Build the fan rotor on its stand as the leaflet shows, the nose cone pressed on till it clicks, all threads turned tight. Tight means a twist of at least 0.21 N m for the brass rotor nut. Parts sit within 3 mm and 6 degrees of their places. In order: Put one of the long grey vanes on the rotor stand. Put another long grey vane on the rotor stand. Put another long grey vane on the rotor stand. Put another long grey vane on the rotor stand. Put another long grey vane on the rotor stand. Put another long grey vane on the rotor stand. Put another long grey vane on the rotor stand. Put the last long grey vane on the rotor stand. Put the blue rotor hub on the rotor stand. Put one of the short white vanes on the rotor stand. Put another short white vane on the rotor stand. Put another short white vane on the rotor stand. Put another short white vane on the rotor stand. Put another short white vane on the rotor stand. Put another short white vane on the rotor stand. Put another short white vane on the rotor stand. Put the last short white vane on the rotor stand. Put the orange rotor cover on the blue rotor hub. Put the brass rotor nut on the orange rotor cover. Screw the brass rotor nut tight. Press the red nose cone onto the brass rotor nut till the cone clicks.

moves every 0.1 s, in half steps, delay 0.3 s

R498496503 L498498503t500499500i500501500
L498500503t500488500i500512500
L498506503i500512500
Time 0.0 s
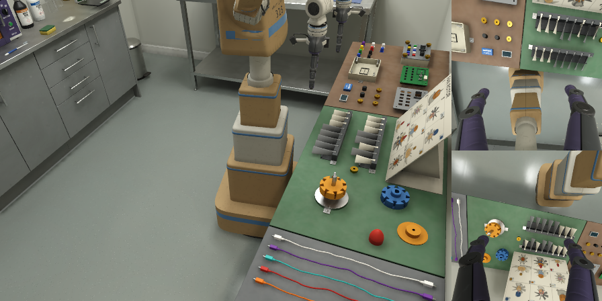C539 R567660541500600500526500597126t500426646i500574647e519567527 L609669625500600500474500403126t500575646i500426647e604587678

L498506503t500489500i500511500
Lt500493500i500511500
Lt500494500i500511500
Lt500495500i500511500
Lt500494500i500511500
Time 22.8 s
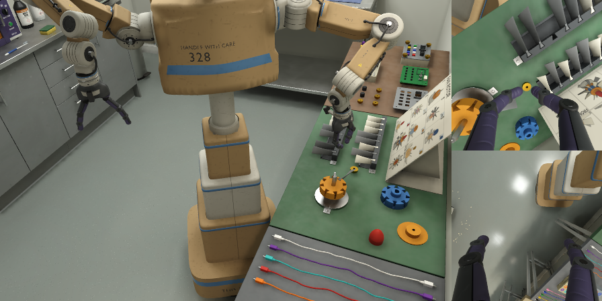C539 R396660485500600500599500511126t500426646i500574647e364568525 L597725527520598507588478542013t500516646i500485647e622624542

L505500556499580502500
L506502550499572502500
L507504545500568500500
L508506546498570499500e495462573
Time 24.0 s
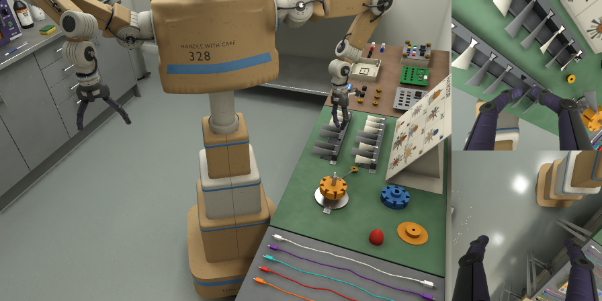C539 R396660485500600500599500511126t500426646i500574647e364567524 L603732563503598478513478403013t500516646i500485647e626614579

L500534521500538500500
L499534511500522500500
L497532501500510500500e497534494
L498526496
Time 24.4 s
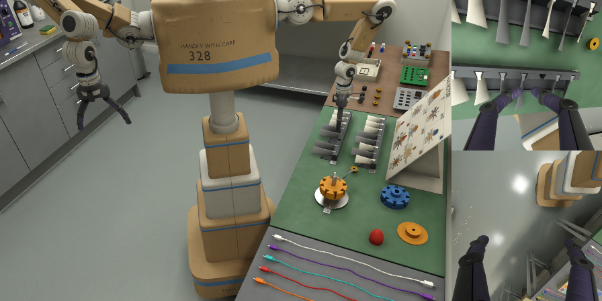C539 R396660485500600500599500511126t500426646i500574647e364567524 L604740571492597479466477409013t500516646i500485647e626621577

L497520498
L498514499
L496508500
L497502501
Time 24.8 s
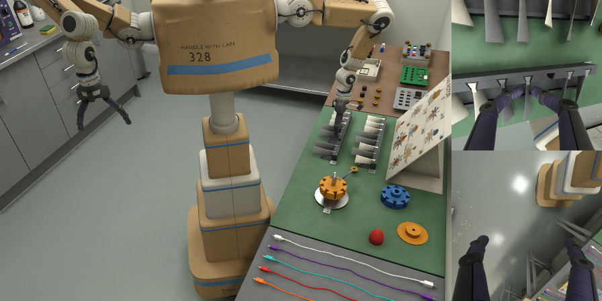C539 R396660485500600500599500511126t500426646i500574647e364568525 L603747571490597479460477411013t500516646i500485647e625627575

hold
hold
Lt500499500i500502500
Lt500496500i500505500
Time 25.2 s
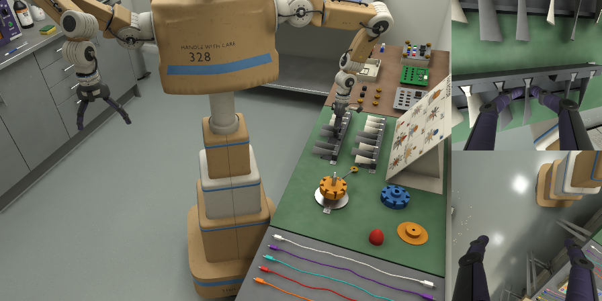C539 R396660485500600500599500511126t500426646i500574647e364567525 L603749571490597479460477411013t500516646i500486647e625628575

hold
Lt500496501i500505500
Lt500496501i500505500
Lt500496500i500505500
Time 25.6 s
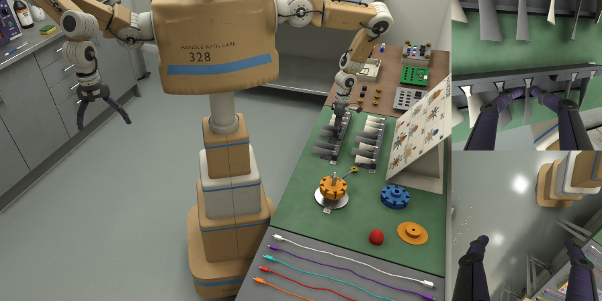C539 R396660485500600500599500511126t500426646i500574647e364567525 L603749571490597480460477411008t500513646i500488647e625628575

Lt500498499i500503499
Lt500489494i500517491
Lt500480488i500529481
Lt500476485i500534476
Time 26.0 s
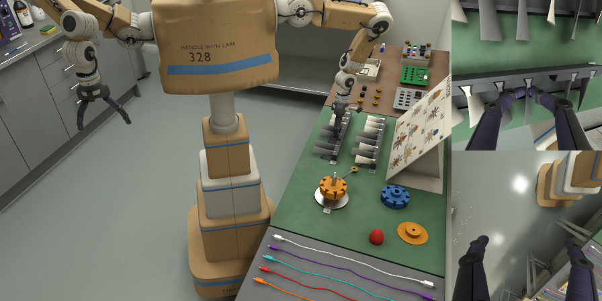C539 R396660485500600500599500511126t500426646i500574647e364567525 L603749571490597480460477411002t500510647i500492647e625628575

Lt500477486i500533477
L499494502t500477487
L499490502i500534477
L499482502
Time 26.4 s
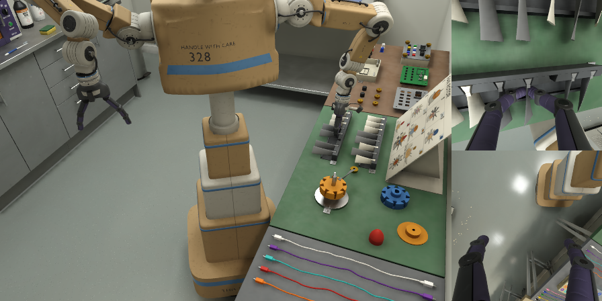C539 R396660485500600500599500511126t500426646i500574647e364567525 L603749571490597480460477411000t500508645i500493646e625628575

L499472502
L498462499500498500500
L498454496500494500500
L498454487500484500500
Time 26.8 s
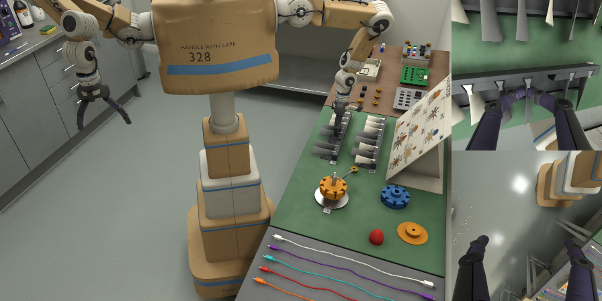C539 R396660485500600500599500511126t500426646i500574647e364567525 L603747571491597480460477411000t500508645i500493646e626627575

L496456475500470500500
L494464462499454502500
L493472448497438501500
L491482435500424500500
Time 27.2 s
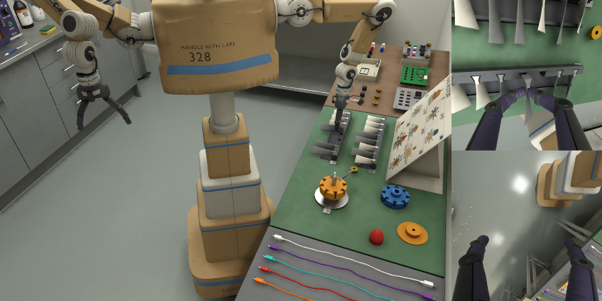C539 R396660485500600500599500511126t500426646i500574647e364567525 L603739570492598479465478409000t500508645i500493646e626618578

L489488427500412500500
L488492424500410500500
L489494427500412500500
L490494428500414500500
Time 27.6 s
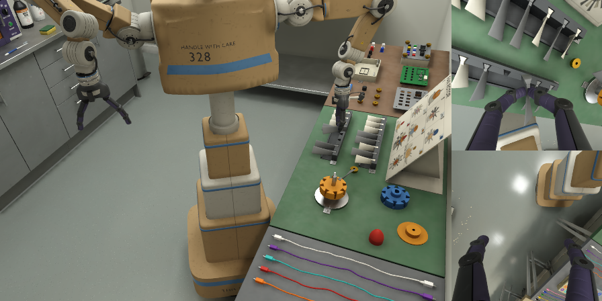C539 R396660485500600500599500511126t500426646i500574647e364567525 L602733556503597478517478404000t500508645i500493646e626615577

L491494431500416500500
L493494432500418500500
L494492430501416498500
L494492430501416498500e473552393
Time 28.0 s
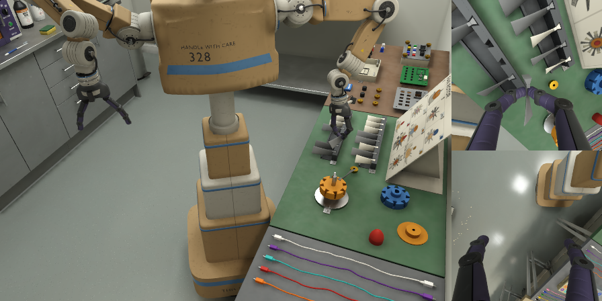C539 R396660485500600500599500511126t500426646i500574647e364567525 L600732540516597484571478433000t500508645i500493646e626624569

L494494425501410498500
L491494422503404499500e460520388
L490494421504402500500e455496385
L491492419503402499500e454474391
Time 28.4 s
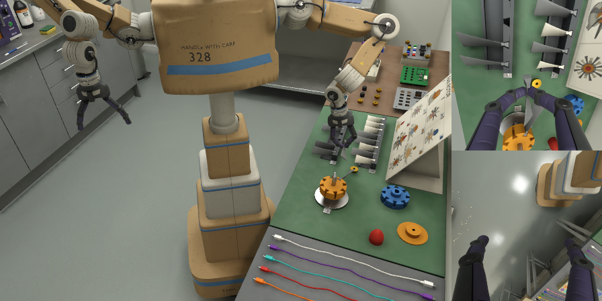C539 R396660485500600500599500511126t500426646i500574647e364567525 L599731526522597493595477479000t500508645i500493646e624632554

L491492419501402498500e449466400
L494492416501400498500e447470415
L496494422500408500500e450490435
L493498427498414499500e448506445
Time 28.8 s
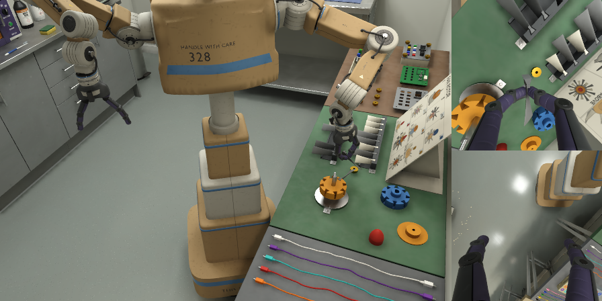C539 R396660485500600500599500511126t500426646i500574647e364567525 L597730509520597510585477547000t500508645i500493646e615632531

L495504444498430499500e452510455
L498510455498444499500e455512465
L499512469498462499500
L498512483500478500500
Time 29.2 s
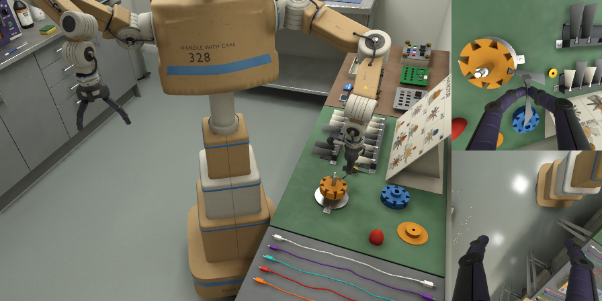C539 R396660485500600500599500511126t500426646i500574647e364568526 L596729492509597522535476590000t500508645i500493646e604629516

L499512493500490500500
L502508501498498499500
L501504503
hold
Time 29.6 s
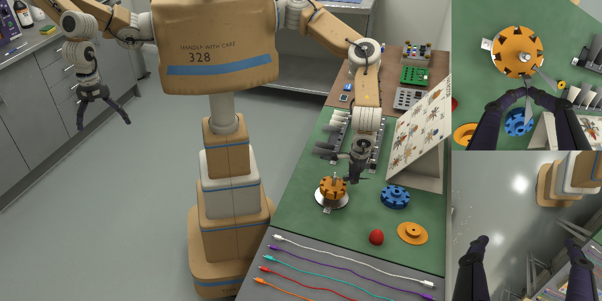C539 R396660485500600500599500511126t500426646i500574647e364567526 L595732484502597524505476597000t500508645i500493646e596633510

hold
hold
hold
hold
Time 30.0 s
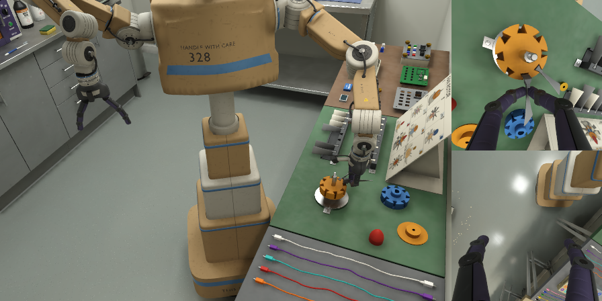C539 R396660485500600500599500511126t500426646i500574647e364567526 L595734483502597524504476597000t500508645i500493646e596633510

L502496505
hold
hold
hold
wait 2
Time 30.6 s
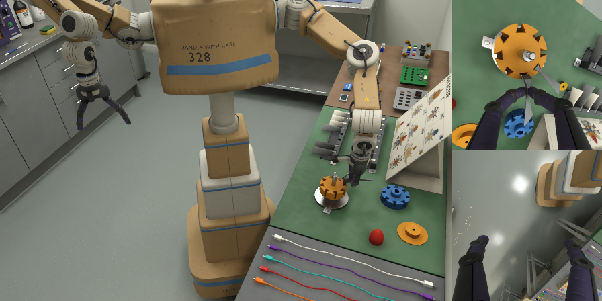C539 R396660485500600500599500511126t500426646i500574647e364567525 L595733484502597524504476597000t500508645i500493646e596633510

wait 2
L499500502500498500500
L499504502
L501506503
L500508504
L498508503
L498508503
L498508503
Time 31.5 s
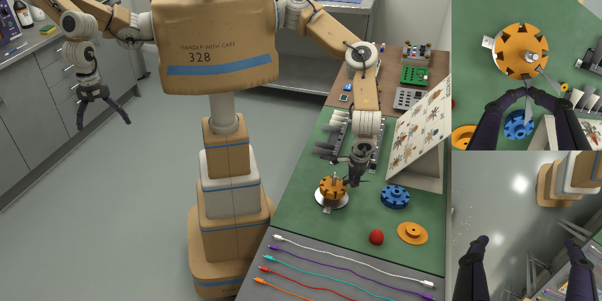C539 R396660485500600500599500511126t500426646i500574647e364567525 L595735484502597524504476597000t500508645i500493646e595635510

L498510503
L498510503
L498508503
L498508503
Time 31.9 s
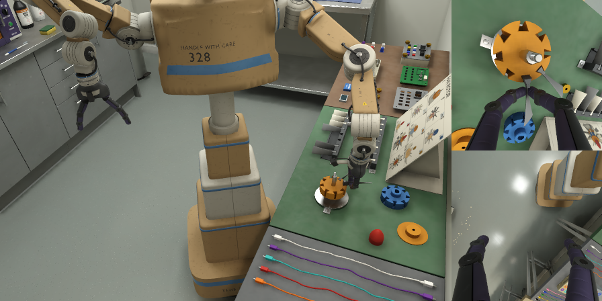C539 R396660485500600500599500511126t500426646i500574647e364567525 L595737484502597524504476597000t500508645i500493646e594636510

L498508503
L498508503
hold
hold
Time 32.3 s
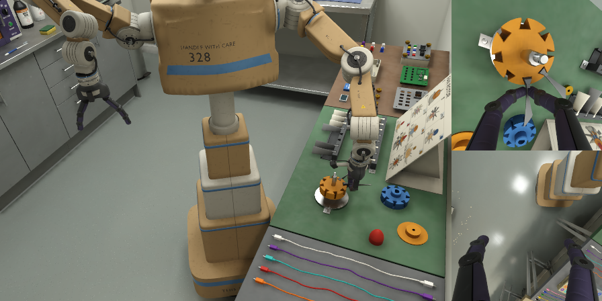C539 R396660485500600500599500511126t500426646i500574647e364567525 L595740484502597524504476597000t500508645i500493646e592638509

hold
Lt500488495i500519490
Lt500499500i500501500
L498498503t500502500i500498500
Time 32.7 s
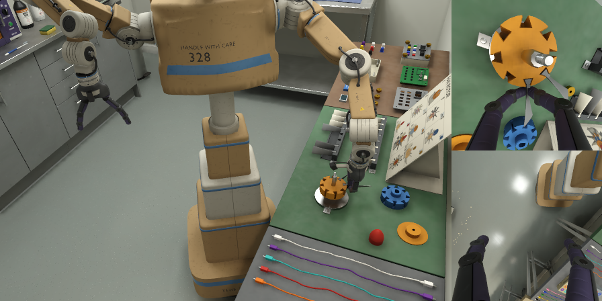C539 R396660485500600500599500511126t500426646i500574647e364567526 L595741484502597524504476597000t500508645i500493646e591639509

Lt500504500i500496500
Lt500504499i500496499
hold
Lt500501500i500497500
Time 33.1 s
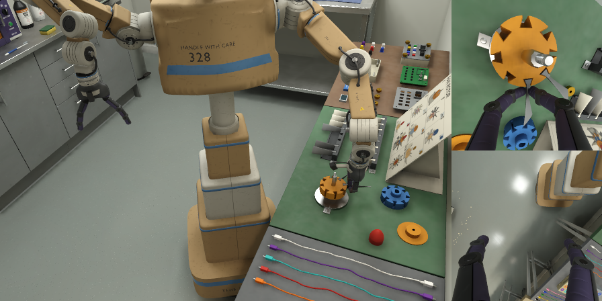C539 R396660485500600500599500511126t500426646i500574647e364567526 L595741484502597524504476597003t500510646i500491646e591639509

Lt500501501i500497501
L501494503t500501501
L500490500t500501501
L500482500t500501500i500499500
L498472499501502498500
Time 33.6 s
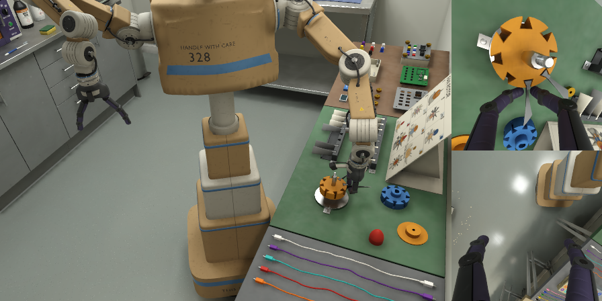C539 R396660485500600500599500511126t500426646i500574647e364567525 L595741484502597524504476597010t500514645i500487646e591639509

L501460503501508498500
L501452510500516500500
L502452524500528500500
L503454539499544497500e544454520
